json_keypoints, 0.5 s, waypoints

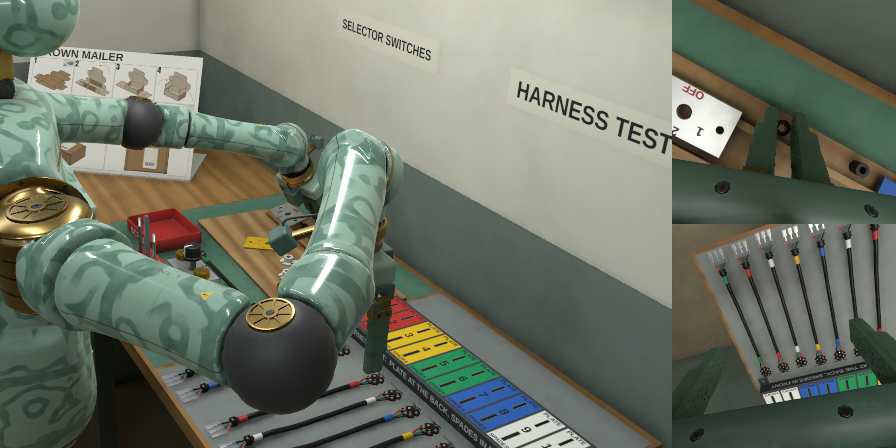R 381 -322 233, 0 0 -100, 0 100 0, 110. L 727 370 46, 50 16 -85, 30 -95 0, 13. Base. Camera -77 -1044 764, 47 78 -41, 87 -49 6
{"right": {"points": [380.7, -322.1, 353.3, 380.4, -386.8, 233.1, 381.0, -256.8, 233.5]}, "left": {"points": [666.7, 350.5, 148.0, 731.6, 354.2, 45.8, 721.7, 385.5, 45.9]}, "base": [0.0, 0.0, 0.000]}

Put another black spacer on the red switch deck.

{"right": {"points": [380.3, -322.3, 353.5, 380.0, -386.9, 233.3, 380.7, -256.9, 233.7]}, "left": {"points": [612.5, 321.1, 210.5, 663.1, 360.9, 108.3, 641.3, 379.1, 108.5]}, "base": [-0.1, -0.1, 0.000]}
